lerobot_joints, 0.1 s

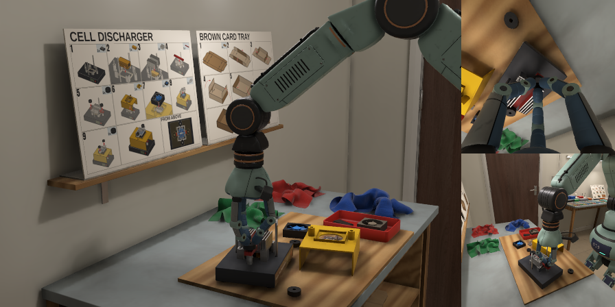R joints -10 32 89 -2 50 -11, 525 94 101, 0 0 -100, 93 37 0, 9, tips 0 -13 147, 11 4 147, -11 6 146. Torso joints 262. Base. Camera -24 1043 495, 52 -83 -20, -85 -53 -1
{"j1.pos": -9.8, "j2.pos": 32.4, "j3.pos": 89.1, "j4.pos": -1.6, "j5.pos": 50.0, "j6.pos": -11.1, "grip.pos": 6, "thumb_x.pos": 0.0, "thumb_y.pos": -13.3, "thumb_z.pos": 147.0, "index_x.pos": 10.8, "index_y.pos": 4.4, "index_z.pos": 146.5, "middle_x.pos": -10.8, "middle_y.pos": 5.7, "middle_z.pos": 146.4, "t1.pos": 262.4, "forward.pos": 0.0, "left.pos": 0.0, "turn_left.pos": 0.0}

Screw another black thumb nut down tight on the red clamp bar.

{"j1.pos": -9.7, "j2.pos": 33.2, "j3.pos": 88.9, "j4.pos": -1.7, "j5.pos": 49.8, "j6.pos": 19.7, "grip.pos": 9, "thumb_x.pos": 0.0, "thumb_y.pos": -13.2, "thumb_z.pos": 147.0, "index_x.pos": 10.0, "index_y.pos": 10.4, "index_z.pos": 148.5, "middle_x.pos": -13.1, "middle_y.pos": 7.6, "middle_z.pos": 148.1, "t1.pos": 262.1, "forward.pos": 0.0, "left.pos": 0.0, "turn_left.pos": 0.0}
